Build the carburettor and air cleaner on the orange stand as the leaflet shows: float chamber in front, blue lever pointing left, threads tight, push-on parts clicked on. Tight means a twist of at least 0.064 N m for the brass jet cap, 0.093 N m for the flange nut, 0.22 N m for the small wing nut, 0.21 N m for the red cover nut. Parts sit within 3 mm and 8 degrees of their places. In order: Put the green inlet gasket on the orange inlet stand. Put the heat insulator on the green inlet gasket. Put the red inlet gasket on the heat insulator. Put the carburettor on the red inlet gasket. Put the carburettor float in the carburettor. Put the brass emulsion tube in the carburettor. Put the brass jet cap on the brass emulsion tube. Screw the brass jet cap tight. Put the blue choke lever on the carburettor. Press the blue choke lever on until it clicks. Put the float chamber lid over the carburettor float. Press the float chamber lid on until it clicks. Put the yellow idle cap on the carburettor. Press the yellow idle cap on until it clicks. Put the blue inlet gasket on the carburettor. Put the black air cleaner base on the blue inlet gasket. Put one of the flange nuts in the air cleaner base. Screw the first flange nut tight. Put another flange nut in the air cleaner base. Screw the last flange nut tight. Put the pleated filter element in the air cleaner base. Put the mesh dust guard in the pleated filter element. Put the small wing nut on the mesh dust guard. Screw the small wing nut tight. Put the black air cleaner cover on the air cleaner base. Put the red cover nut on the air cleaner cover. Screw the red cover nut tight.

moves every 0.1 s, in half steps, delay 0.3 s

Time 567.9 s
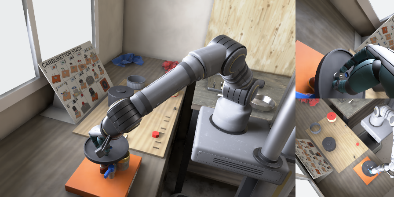C529 R480616371511598514422500563010t512523605i513555605m505536562e559540388

R501498502498448501500
R501500502500448500500
R501500502500448500500
R501500502500450500500
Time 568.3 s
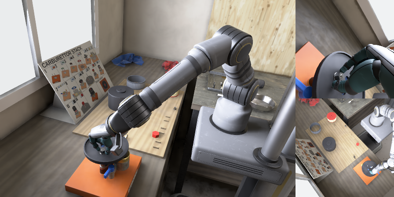C529 R480616371507598516408500538010t512523605i513555605m505536562e563535392

R501498502500462500500
hold
hold
hold
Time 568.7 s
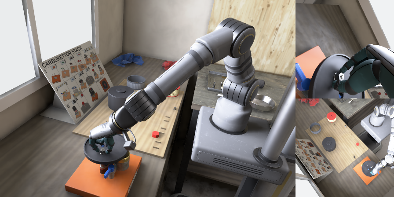C529 R480616371502598517401500511010t512523605i513555605m505536562e565530396

hold
R501498502498484501500
R501498502498472501500
R501498504500470500500
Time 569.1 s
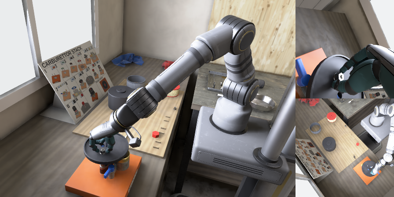C529 R480616371500598518400500501010t512523605i513555605m505536562e565529398

hold
hold
hold
hold
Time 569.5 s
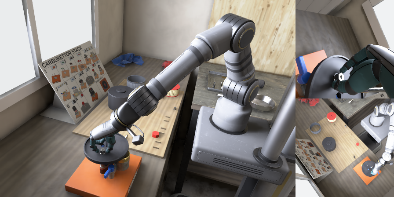C529 R480616371498599517400500491010t512523605i513555605m505536562e566528400

hold
Rt500507499i500495500
hold
Rt500506500i500495500
Rt500499500i500495500
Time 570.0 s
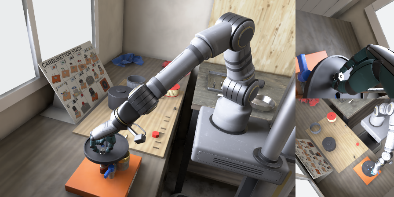C529 R480616371498598518401500487010t512523605i513555605m505536562e566528400

Rt501502499i501497499
Rt501507497i501493497m500500498
R501500502m500500497
Rt501508498
Rm500500497
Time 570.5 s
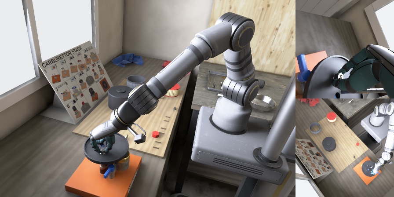C529 R480616371497598517401500487004t512527605i513550606m505536562e566528400

hold
Ri501493498m500500497
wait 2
R499498503498512501500t501509497i502491497m500500497
R499500503498526501500t501510497i502490497
R498500501500538500500
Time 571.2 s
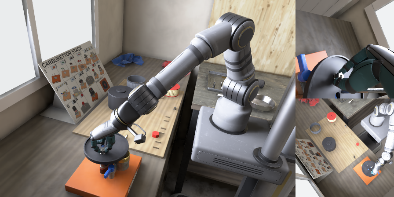C529 R480616371498598518401500487002t513528604i513550605m505537557e566528400

R498500501500542500500m500501498
R498498501500544500500
R499498503500544500500
R499498503500544500500
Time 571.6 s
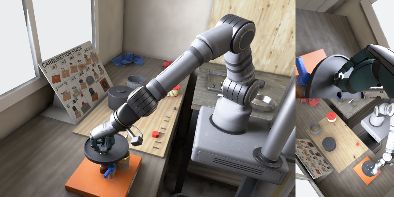C529 R480616371500599517400500500002t512528604i514549605m505537554e566529398

R499500503500544500500
R499500503500544500500
R499500503500544500500
R499498503500544500500t504511497
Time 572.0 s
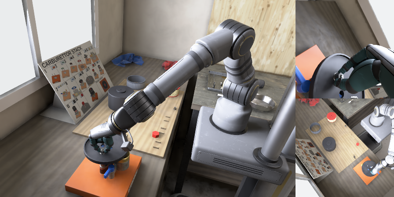C529 R480616371504598517403500523003t511528604i514549605m505538553e565532394

R501498502500540500500
R501500502500530500500
hold
hold
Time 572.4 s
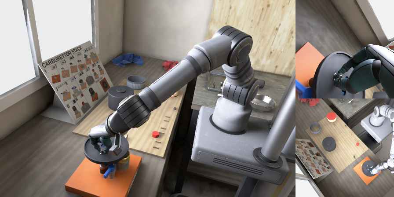C529 R480616371508599515411500546003t511528604i514549605m505538553e563535391

hold
hold
R501500502500510500500t505510497
R499500503500522500500t505511497
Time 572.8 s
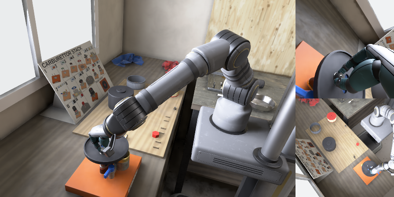C529 R480616371509599515416500554002t512529604i514549605m505538553e561538389

R499500503500532500500i501490496
R499498503499536498500
R499498503500536500500
R499498503500534500500
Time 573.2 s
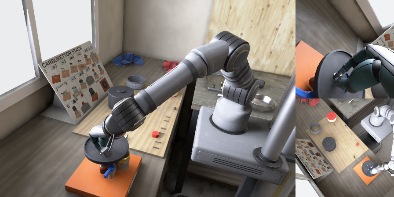C529 R480616371510598514419500559002t513529604i514549605m505538553e561539389

R501500502500526500500
hold
hold
hold
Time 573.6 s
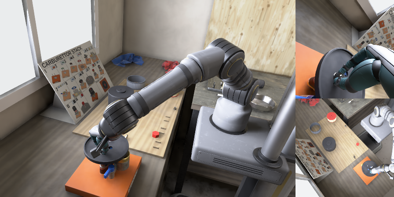C529 R480616371513598512432500573002t513529604i514550605m505538553e558543387

hold
R499498503500510500500
R499498503498522501500
R499500503498530501500
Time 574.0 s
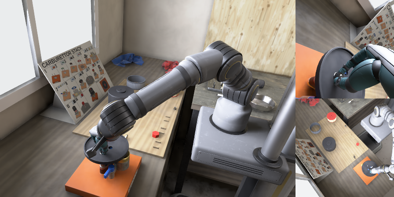C529 R480616371513598511435500576002t513529604i514550605m505538553e557545386

R499500503500534500500
R499500503500534500500
R499500503500532500500
R501498502500524500500
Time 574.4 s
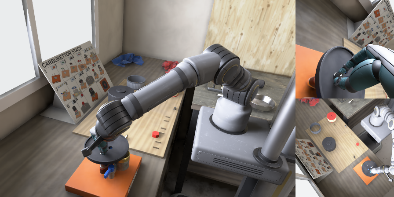C529 R480616371514599509444500583002t513529604i514550605m505538553e555547386

hold
hold
hold
hold
